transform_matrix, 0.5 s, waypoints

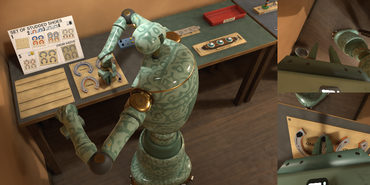R 408 -72 38, 0 0 -100, 33 94 1, 14. L 343 400 125, 0 0 -100, -38 -93 1, 35. Base. Camera -225 915 1303, 25 -59 -77, -92 -38 -1
right matrix: -0.942 0.334 0.004 0.408 0.334 0.942 0.004 -0.072 -0.002 0.005 -1.000 0.038; gripper: 0.014
left matrix: 0.925 -0.380 -0.003 0.343 -0.380 -0.925 -0.004 0.400 -0.001 0.005 -1.000 0.125; gripper: 0.035
base: 0.000 0.000 0.000

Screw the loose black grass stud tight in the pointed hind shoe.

right matrix: -0.066 0.998 0.007 0.408 0.998 0.066 0.006 -0.072 0.006 0.007 -1.000 0.037; gripper: 0.008
left matrix: 0.925 -0.380 -0.003 0.343 -0.380 -0.925 -0.004 0.400 -0.001 0.005 -1.000 0.126
